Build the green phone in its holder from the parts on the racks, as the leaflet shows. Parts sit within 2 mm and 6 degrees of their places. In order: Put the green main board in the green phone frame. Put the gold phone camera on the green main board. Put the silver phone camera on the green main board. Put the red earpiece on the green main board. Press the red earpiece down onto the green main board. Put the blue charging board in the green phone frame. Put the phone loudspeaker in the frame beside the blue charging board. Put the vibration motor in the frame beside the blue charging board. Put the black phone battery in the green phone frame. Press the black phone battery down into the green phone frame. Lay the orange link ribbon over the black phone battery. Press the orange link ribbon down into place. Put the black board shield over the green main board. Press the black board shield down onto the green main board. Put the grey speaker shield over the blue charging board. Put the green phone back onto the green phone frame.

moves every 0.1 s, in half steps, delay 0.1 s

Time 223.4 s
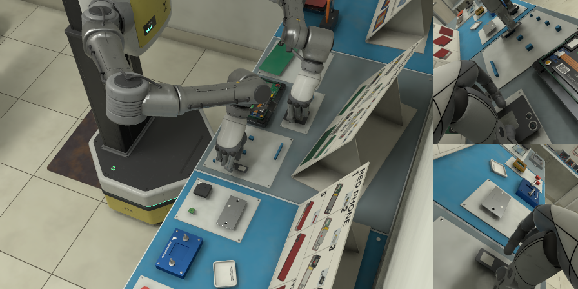C551 R490817491498600496454496411010t517532622i518569624m507547580r489544571e424737489 L539818535499600498545502589015t516471621i518427622m507452568r489453560e531776645

Lt500497501i500503501
Lt501496500i501505500
Lt501495500i501505500
Lt501495500i501505500
Lt501495500i500505500
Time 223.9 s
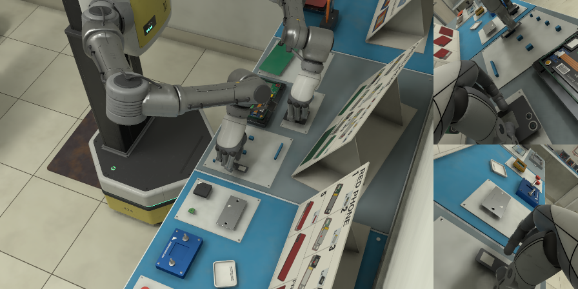C551 R490817491498600496454496411010t517532622i518569624m507547580r489544571e424737489 L539818535499600498545502589008t517467622i518432624m507453580r489456571e531776645

Lt501495500i500505500
Lt501496500i501505500
Lt501496500i501505500
Lt501496500i501505500
L497498504500498500500t499503500i499497500
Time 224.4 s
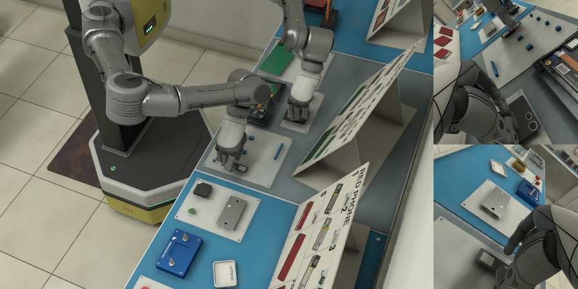C551 R490817491498600496454496411010t517532622i518569624m507547580r489544571e424737489 L539818535499600498545502589000t518459622i520440624m507453580r489456571e531776645

L497498506500496500500t499507500i499492499
L499500510500496500500t498511500i498489499
L498500512500494500500t498511500i498489500
L499500510t498511500i498489500
Lt498511500i498489500
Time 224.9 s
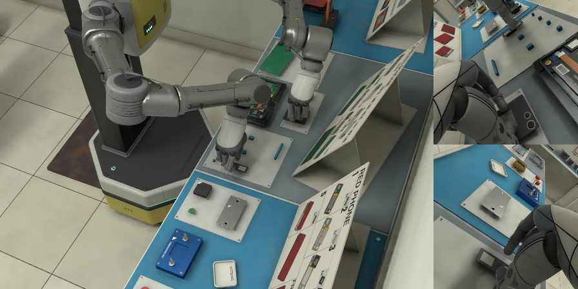C551 R490817491498600496454496411010t517532622i518569624m507547580r489544571e424737489 L539818536499600498541502591011t517468622i518430623m507453581r489456571e532776646

L497500504500498500500t498510500i499491500
Lt499506500
hold
L497500504
L497502504
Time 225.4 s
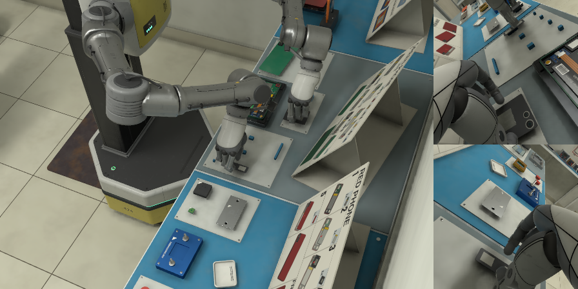C551 R490817491498600496454496411010t517532622i518569624m507547580r489544571e424737489 L539818536499600498540502592030t515481622i516418623m507453581r489456571e532776647

hold
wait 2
L497500504
L497502504
hold
L497502504
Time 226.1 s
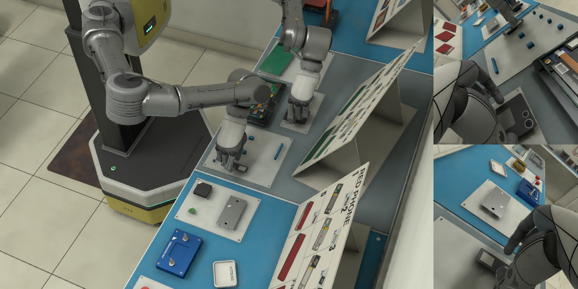C551 R490817491498600496454496411010t517532622i518569624m507547580r489544571e424737489 L539819536499600498540502592030t515481622i516417624m507453581r489456571e532777647

hold
hold
hold
L499498504
L499496504
L497494504
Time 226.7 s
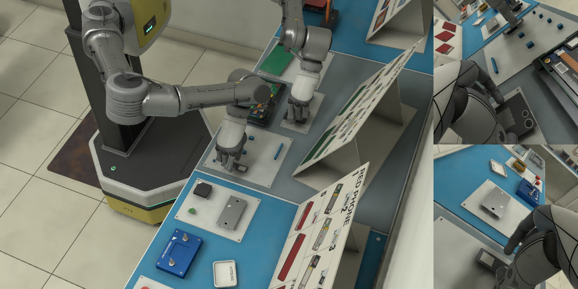C551 R490817491498600496454496411010t517532622i518569624m507547580r489544571e424737489 L539819536499600498540502592030t514481622i516417624m507453581r489456571e532777647

L495494503t500502502i500498502
L497496504
Li500499501
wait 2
L497502506
hold
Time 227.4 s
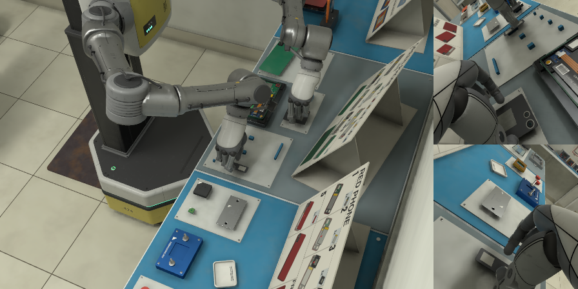C551 R490817491498600496454496411010t517532622i518569624m507547580r489544571e424737489 L539818536499600498540502592032t514483624i516416625m507453581r489456571e532776647

L499504504
L499504504
L497504504
hold
hold
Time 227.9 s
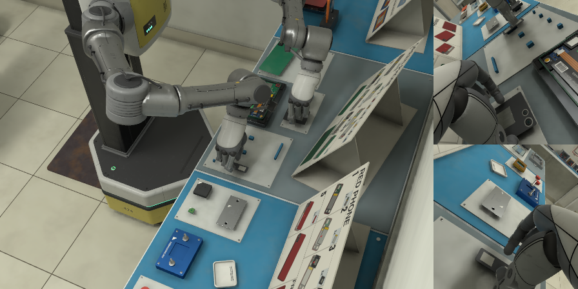C551 R490817491498600496454496411010t517532622i518569624m507547580r489544571e424737489 L540819537499600498540502592033t514483624i516416625m507453581r489456571e532777647

hold
Lt501497498i500503498
Lt501495498i500505498
hold
Li500499500
hold
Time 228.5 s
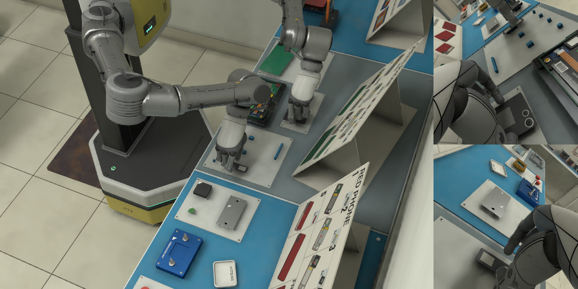C551 R490817491498600496454496411010t517532622i518569624m507547580r489544571e424737489 L540819537499600498540502592029t515481622i516418624m507453581r489456571e532777647

Lt501497500
Li500501500
Lt500498500
hold
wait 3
L497498504t499500500i501504500m500500499
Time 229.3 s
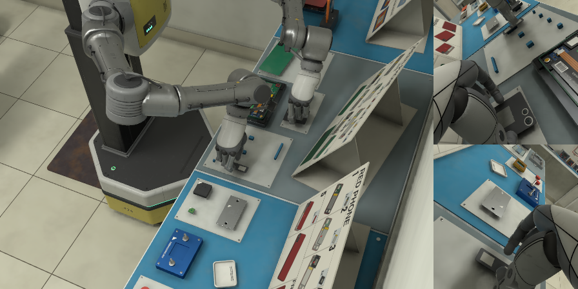C551 R490817491498600496454496411010t517532622i518569624m507547580r489544571e424737489 L540819537499600498540502592028t515479622i516416624m507453581r489456571e532777647

L497496504t500497500i501507499m500500497r500500498
L497496504t500494499i501510498m500500496r500500497
L497496504t500493499r500500497
L497494504t500492498i501508498m500500497r500500497
L497494504t500493499i501506499m500500497r500500497
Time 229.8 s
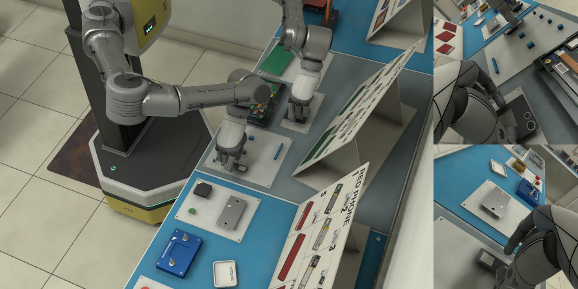C551 R490817491498600496454496411010t517532622i518569624m507547580r489544571e424737489 L540819537499600498540502592018t516474622i517426622m507453577r489456568e532777647

Lt500500501i500500502m500500504r500500504
Lt500499501i500501502
Lt500497501i500503502r500500504
Lt501495500
Lt501495500i501505500
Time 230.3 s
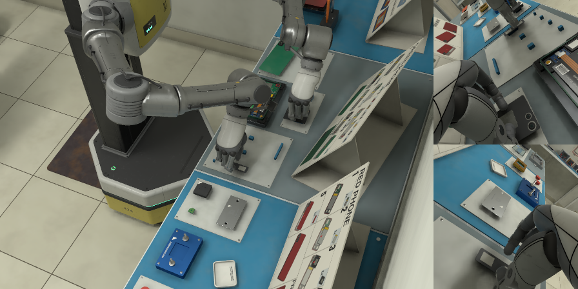C551 R490817491498600496454496411010t517532622i518569624m507547580r489544571e424737489 L540818537499600498540502592011t517468622i518431624m507453580r489456571e532776647

Lt501495500i501506500
Lt501495500i501506500
Lt501495500i500506500
Lt501495500i500506499
Lt501495500i501506499
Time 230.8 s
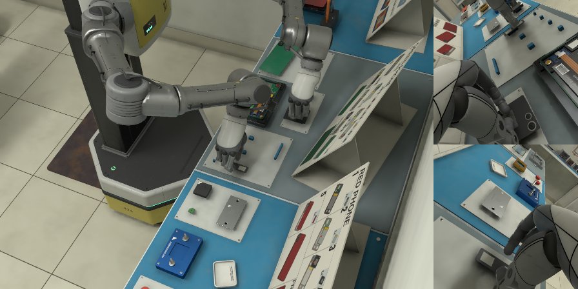C551 R490817491498600496454496411010t517532622i518569624m507547580r489544571e424737489 L540818537499600498540502592000t518461622i519439624m507453580r489456571e532776647

L497498504t501495500i501505499
L497494504t500498500i500501500
L497488504t500497499i500503499
L497486504500488500500t501494497i501506497m500500497r500500497
L497484504500474500500t501492497i502508496e499494494
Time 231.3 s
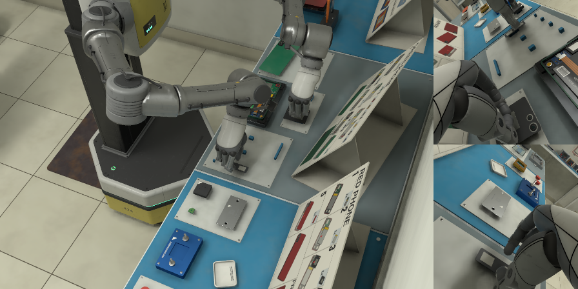C551 R490817491498600496454496411010t517532622i518569624m507547580r489544571e424737489 L540816537499600498539502592000t518456622i520443624m507453580r489456571e532776647

L497488504498468500500t501492497m500500496r500500497
L497492504500466498500t501493497m500500497r500500497
L497494504500466500500t500493497m500500497r500500497
L497494504500466500500t500493497i500507496m500500497r500500497
L497496506500466500500t500493497m500500497r500499497
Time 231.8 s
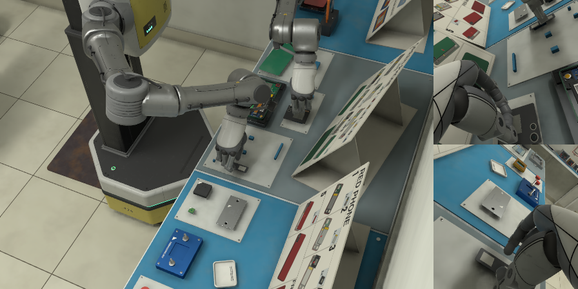C551 R490817491498600497454496411010t517532622i518569624m507547580r489544571e424737489 L540814537499600498509502600000t519455622i521444623m507453574r489456566e534775651

L497498506500466498500t501493497m500500497r500499497
L497500506500466498500t500493498m500500497r500499497
L495500503500466500500t500493498m500500497
L495500503500466500500t500493498m500499497r500499498
L495500503500466498500r500499499
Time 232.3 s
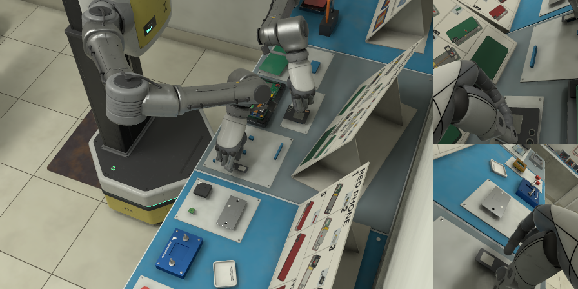C551 R490817491498600496454496411010t517532622i518569624m507547580r489544571e424737489 L539813537500600498476502597000t519455622i520444623m507452569r489455561e534777652

L497502504500466498500t501493497r500499499
L497502504500468500500t501493497
L495502503502468500500t501493497e488504472
L495502503502466500500t501493497
L497500504500466498500t501493497
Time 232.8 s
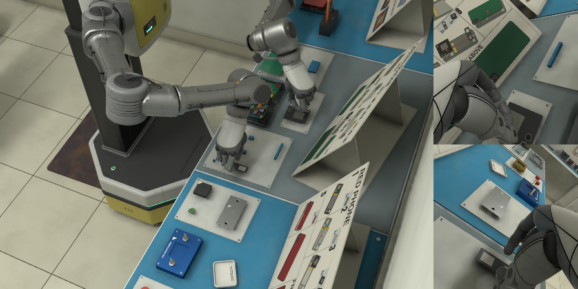C551 R490817491498600496454496411010t517532622i518569624m507547580r489544571e424737489 L539813538501600499447502585000t519455622i520444623m507452568r489454560e533779649

L497502504500466498500t501493497
L497502504500466500500t501493497
L495500503502466500500t501493497
L495500503502466498500t500493497
L496500501500468498500t500493497
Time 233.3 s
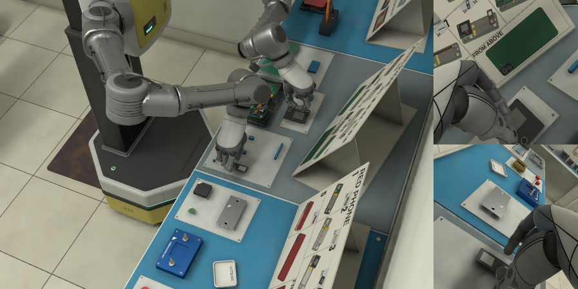C551 R490817491498600496454496411010t517532622i518569624m507547580r489544571e424737489 L539813538501600499422502563000t519455622i520444623m507452568r489454560e530781643

L497500504500468500500t500493497e483498463
L497500504502468500500t500493497
L497500504502478498500t500493497
L496502501t500493498
L495502503500498500500t500493498
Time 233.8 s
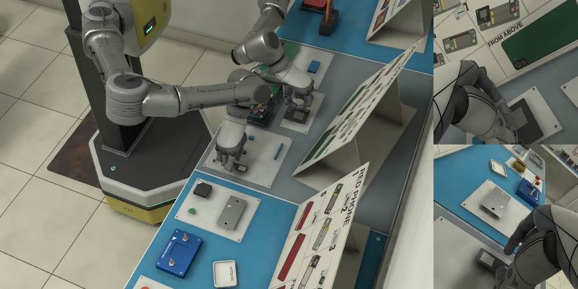C551 R490817491498600496454496411010t517532622i518569624m507547580r489544571e424737489 L539813538502600500409502541000t519455622i520444623m507452568r489454560e527781637

Lt501493497
Lt501493497
Lt500495499i500503501m500501502
Lt497509509i499486510m499503517r500500501
Lt493531514i500465514m498486550r500501504
Lt491547510i504453509m497452562r500502508
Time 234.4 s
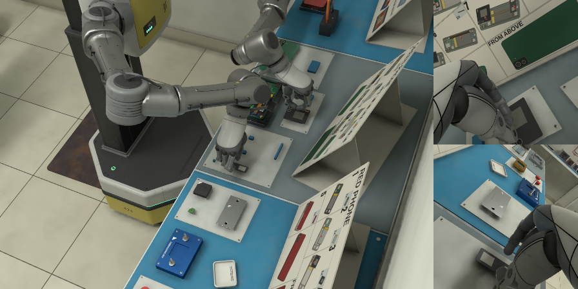C551 R490817491498600496454496411010t517532622i518569624m507547580r489544571e424737489 L539813538502600500409502541000t518456625i519441628m507454573r489454560e526781637

Lt493540502i506466502m499441544r500502508
Lt496524498i506483498m502457516r500501507
Lt498511498i503491498m502479501
Lt499506499m501488500
hold
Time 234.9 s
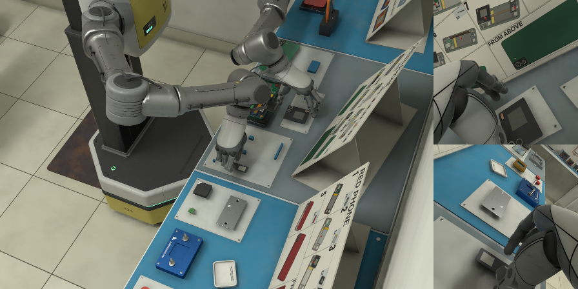C551 R490817491498600496454496411010t517532622i518569624m507547580r489544571e424737489 L539813538502600500409502541098t509507634i525392636m506395636r489456571e526781637

Lt500499500i501500500m500502500
L498502502t501496501i500504501m500508500
L498506500t501493501i500508501m500511500
L498510500t501491500i500510500m500505500
L498512500t502491500i500509499m500505500
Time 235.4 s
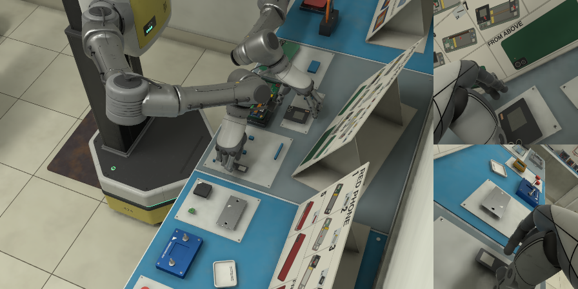C551 R490817491498600496454496411010t517532622i518569624m507547580r489544571e424737489 L539813538502600500409502541094t509505634i526393636m506396635r489456571e526781636

L496512501t500499500i500498500m500502500
L496514501t500501500i500499500m501500500
L498512502t500498500i500502500m500501500
L497510504t500495500i500503500m500502500r500500499
Lt500492500i500503500m500504499r500500497
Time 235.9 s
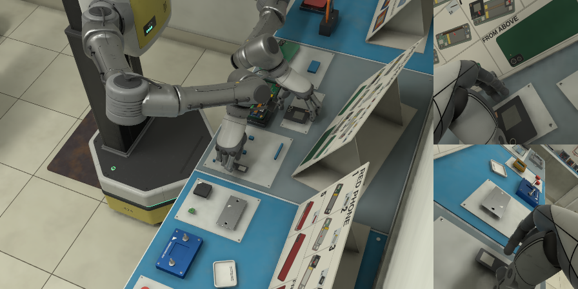C551 R490817491498600496454496411010t517532622i518569624m507547580r489544571e424737489 L539817537502600500409502541083t510499634i526400636m507400635r489456571e526783636

Lt500501500i500501500m500501500r500501500
Lt500499500i500500499m500501500
Lt500502500i500500499m500499501r500500502
Lm500499500
L498502502
L498504502502500502500
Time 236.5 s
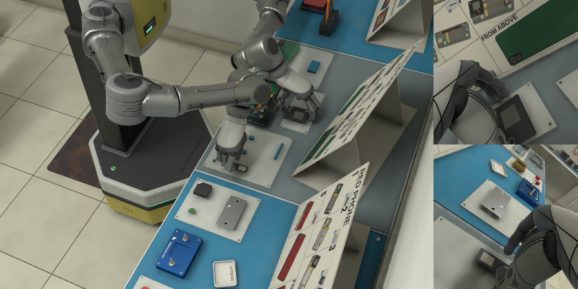C551 R490817491498600496454496411010t517532622i518569624m507547580r489544571e424737489 L539817537502600500409502541077t511495634i526402635m507402635r489457572e525783636

hold
L495504503
hold
hold
Lt500501500i500503501m500501500
Lt500498500i500507501m500505500
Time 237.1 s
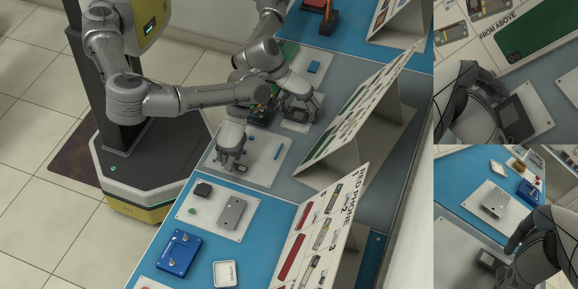C551 R490817491498600496454496411010t517532622i518569624m507547580r489544571e424737489 L539818537501600501409501541078t511496634i526402635m507402635r489456572e525783636

Li500506500
Lt500497500i500504500m500505500
Lt501497500i500504500m500505500
Li500505500m500505500
Lt501497500m500505500
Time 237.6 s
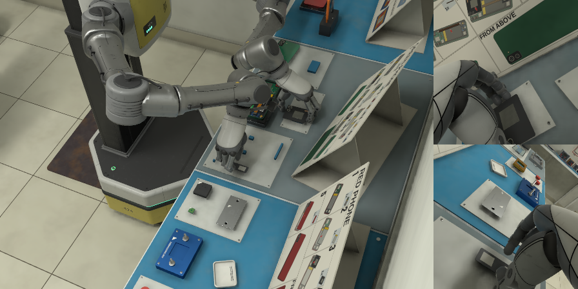C551 R490817491498600496454496411010t517532622i518569624m507547580r489544571e424737489 L539818537501600501409501541068t511493634i525409636m507408635r489456572e525783636

Lt500499500i500500499m500501500
Lt500494500i500501500m500501500r500500499
Lt500489500i500503500m500503499r500500497
Lt500488500i500505500m500505499r500500497
Lt500489500r500500497
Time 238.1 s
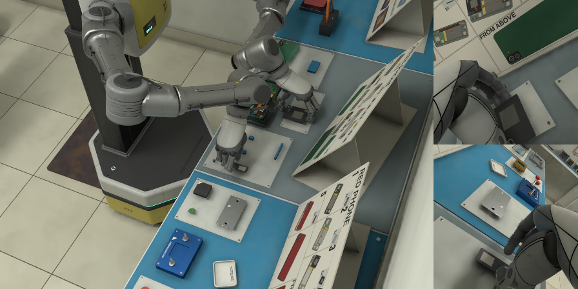C551 R490817491498600496454496411010t517532622i518569624m507547580r489544571e424737489 L539818537501600501409501541065t512492634i526411635m507410635r489456570e525783636

Lt500488499i499507499m500507499r500500497
Lt500491499i499508500m500508500r500500497
Lt500492499i500508500m500508500r500500497
Lt500493499i500508500m500506500r500499497
Lt500493499i500510499m500506499r500499497
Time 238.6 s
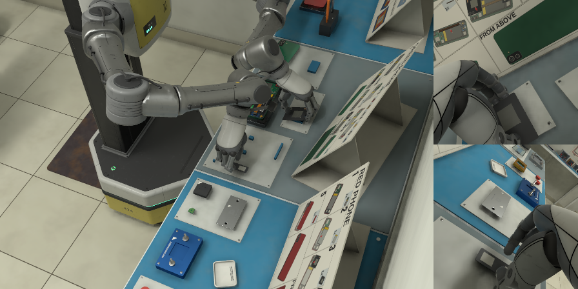C551 R490817491498600496454496411010t517532622i518569624m507547580r489544571e424737489 L539818537501600501409501541042t514478634i525418635m507421635r489456565e525783636

Lt500493499i499510499m500506499r500499497
L496502499t500493499i499511499
L496502497t500493499m500504500r500499498
L497502493t500492499i499511498m500503500
L495502491t500492499i499511498m500503500r500498499
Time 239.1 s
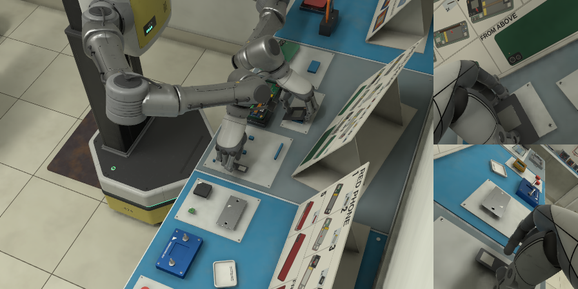C551 R490817491498600496454496411010t517532622i518569624m507547580r489544571e424737489 L539818537501600501408501540035t514475633i526421636m506427634r489455561e525783636

L495502491t500491499m500503500
L495502491t500495499i500507499m501501500
Lt500496499m501500500r500501502
hold
Lt500495499r500502503
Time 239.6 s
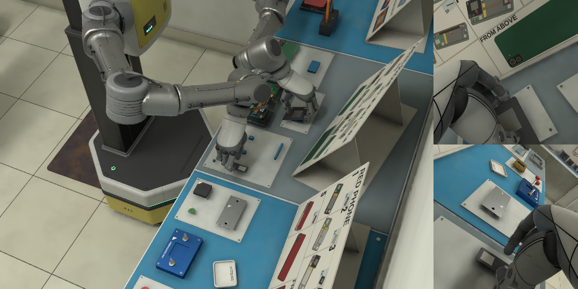C551 R490817491498600496454496411010t517532622i518569624m507547580r489544571e424737489 L540817536501600501408500540030t514475634i525426635m506431634r489453561e524782634

hold
Lt500495499i500504499m501498500
L492504501t499500500i500499500m501493501r500500503
L493502507t500499500r500501506
Lt499504501i500494500m501489501r500501506
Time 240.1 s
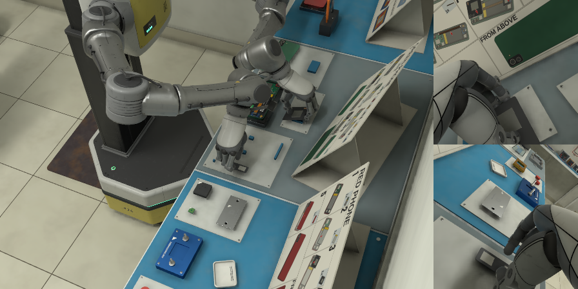C551 R490817491498600496454496411010t517532622i518569624m507547580r489544571e424737489 L540817536501600501408500540031t514475633i526426635m506430634r489455564e525782634

L495502505t499508501i500491500m501487501r500501505
L495500503t498511500i500486500m501483501
L497498504t498511500i500487500m501486500
Lt498511500i500490500m500490500
L497498504t498511500i500492500m500492500
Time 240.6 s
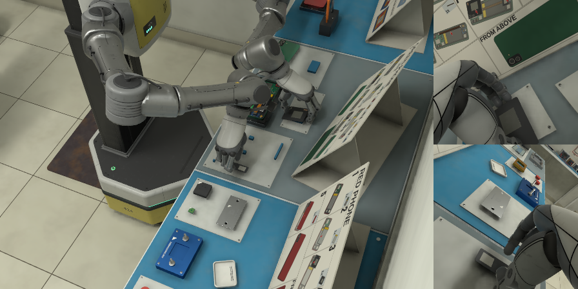C551 R490817491498600497454496411010t517532622i518569624m507547580r489544571e424737489 L539817536501600501409501541060t513486634i526410635m507410635r489457571e525783635

Lt499509500i500493500m500494500
Lm500496500
hold
hold
L491500507500504500500
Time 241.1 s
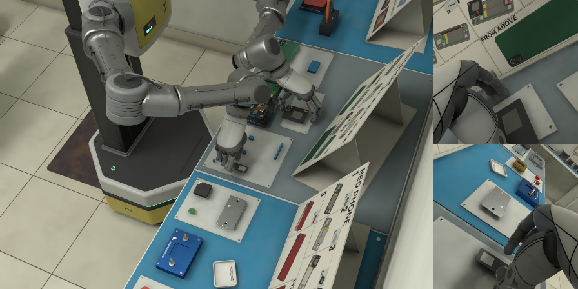C551 R490817491498600496454496411010t517532622i518569624m507547580r489544571e424737489 L539817537501600501409501541081t511498634i526400635m507401635r489457571e525783636

L488500510500506500500
L491502509500506500500
L493506507i500502500m500502500
L495506505t501497500i500503500
L495506503t500497500i500502500m500502500r500500499
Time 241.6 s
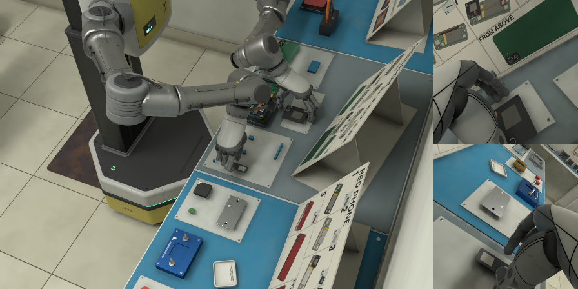C551 R490817491498600496454496411010t517532622i518569624m507547580r489544571e424737489 L538817538501600501410501544081t511498634i526401635m507401635r489457571e526784637

L497506504t500501500i500501500r499500500
L497504504t500499500r499500500
Lt500497500i500502500m500502500r500500499
Lt500501500i500501500m500501500r501500500
Lt500501500
Lt500500499i500499500m500499500
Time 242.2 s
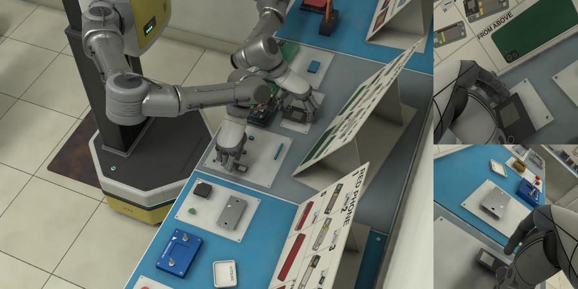C551 R490817491498600496454496411010t517532622i518569624m507547580r489544571e424737489 L538818538501600501410501544076t511496634i526404635m507404635r489457571e526784637

Lt500499500
L498502502t500499500
L500502502
L500504502
hold
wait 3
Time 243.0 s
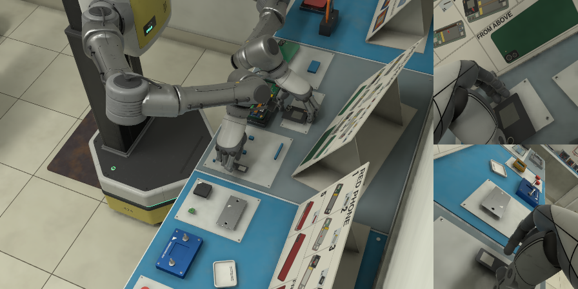C551 R490817491498600496454496411010t517532622i518569624m507547580r489544571e424737489 L538819538501600501410501544076t511495634i526403635m507403635r490457571e526784637

Lt500497500i500504500m500504500
Lt501496500i500505500m500505500
Lt501496500i500505500m500505500
Lt501496500i500505500m500505500
Lt501496500i500505500m500505500
Lt500501500i499500500m500505500
Lt500498500i500501500m500501500
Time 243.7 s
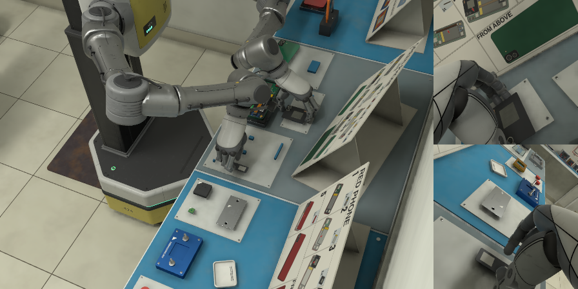C551 R490817491498600496454496411010t517532622i518569624m507547580r489544571e424737489 L538819538501600501410501544066t512492634i526409635m507409635r490457571e526784637

Lm500499500r500500499
Lt500496500r500500498
hold
hold
L498500502
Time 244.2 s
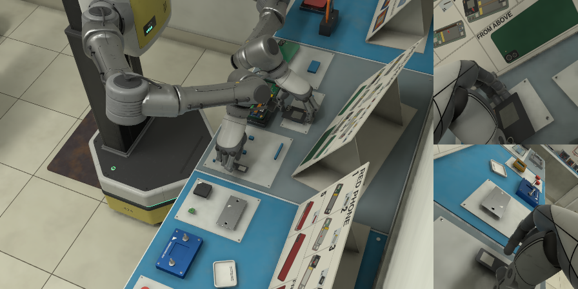C551 R490817491498600496454496411010t517532622i518569624m507547580r489544571e424737489 L538819538501600501410501544067t512492634i526409635m507408635r490457569e526784637

L498498502
L497494504
L497492504e499490494
hold
hold
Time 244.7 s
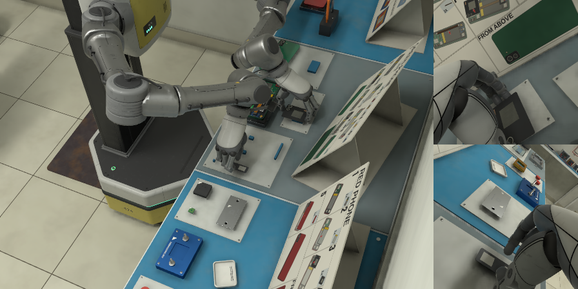C551 R490817491498600496454496411010t517532622i518569624m507547580r489544571e424737489 L538818538501600501410501544067t512492634i526409635m507408635r490457569e526783637

hold
L497492506
L499486510
L500484516
L499484522
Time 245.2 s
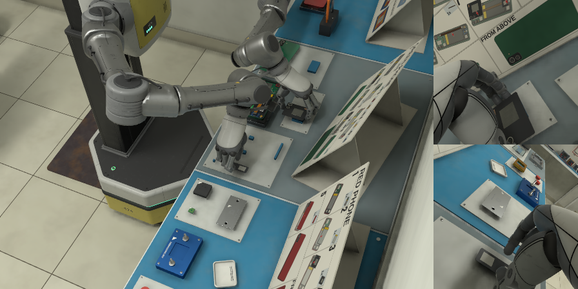C551 R490817491498600497454496411010t517532622i518569624m507547580r489544571e424737489 L538816539501600501410501544067t512492634i526409635m507408635r490457569e527782638

L496482532
L490482541504500499500
L477484549507500497500
L468488556507498497500
L460494555508498497500
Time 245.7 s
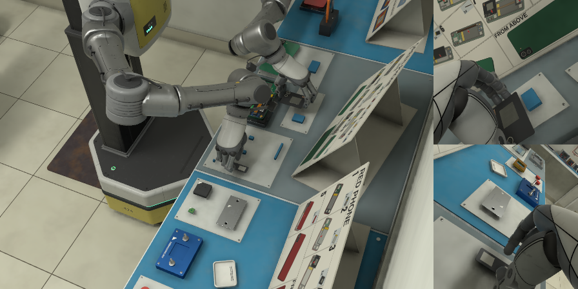C551 R490817491498600497454496411010t517532622i518569624m507547580r489544571e424737489 L536811548503600502410501544067t512491634i526409635m507408635r490457569e530782644

L457498550508498497500e510488516
L453502546508500497500e516462514
L454504542510500499500e517450510
L459506533508498499500e512454504
L469504522506498499500e506462499
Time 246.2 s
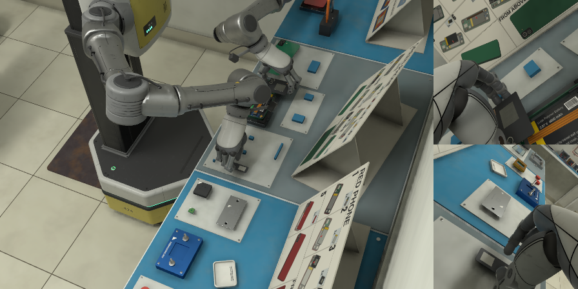C551 R490817491498600497454496411010t517532622i518569624m507547580r489544571e424737489 L525811561506600508410502543067t512491634i526409635m507408635r490457569e533776649

L474506514e504472499
L480506513e502482502
L484506510e502488502
L489508509e502488502
L491510507e502492502
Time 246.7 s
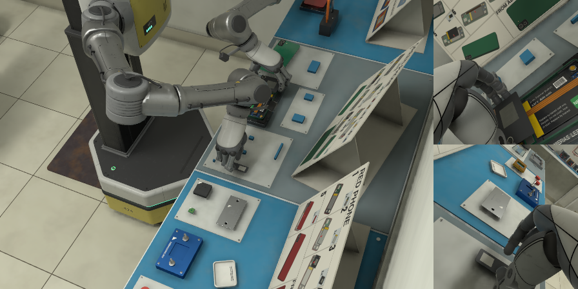C551 R490816491498600496454496411010t517532622i518569624m507547580r489544571e424737489 L520812565507599511409502542067t512491634i526409635m507408635r490457569e535767649

Le502488502
L495502503
hold
hold
hold
L498504502e502498502
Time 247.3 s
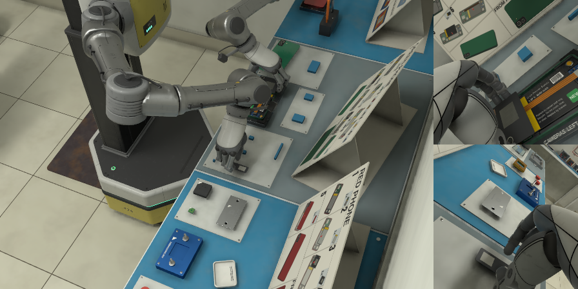C551 R490817491498600496454496411010t517532622i518569624m507547580r489544571e424737489 L519813565506599511410501543067t512491634i526409635m507408635r490457569e535764649

L498506502502500502500e502490502
L497504504e502488502
L497504504e502488502
hold
hold
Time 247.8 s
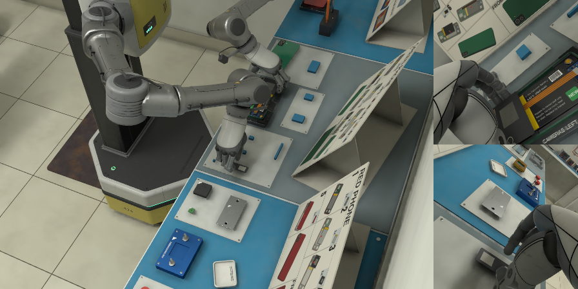C551 R490817491498600496454496411010t517532622i518569624m507547580r489544571e424737489 L519814565505599512410500543067t512491634i526409635m507408635r490457569e535760649

hold
L497502504t501499500m500501500r500500499
Li500501500r500500499
Lt500501500i500499500m500499500r500500501
Lr500500501
Lt500501500i500499500m500498500
Lt500501500i500498500m500498500
